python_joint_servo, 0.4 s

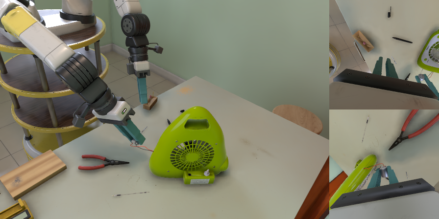R joints 23 76 40 43 -24 51 -107, 880 -170 84, 34 41 -85, -91 -10 -41, 23. L joints -24 54 -17 88 21 23 55, 736 -10 78, 30 -13 -94, 81 -48 33, 14. Camera 1284 -521 603, -52 60 -60, 72 69 6
right.servo_j([0.396, 1.323, 0.700, 0.742, -0.411, 0.886, -1.859])
right.gripper.move(0.023)
left.servo_j([-0.411, 0.945, -0.299, 1.536, 0.364, 0.404, 0.967])
left.gripper.move(0.014)

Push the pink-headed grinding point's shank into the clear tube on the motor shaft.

right.servo_j([0.396, 1.322, 0.700, 0.743, -0.411, 0.885, -1.859])
right.gripper.move(0.000)
left.servo_j([-0.573, 0.921, -0.441, 1.697, 0.243, 0.230, 0.933])
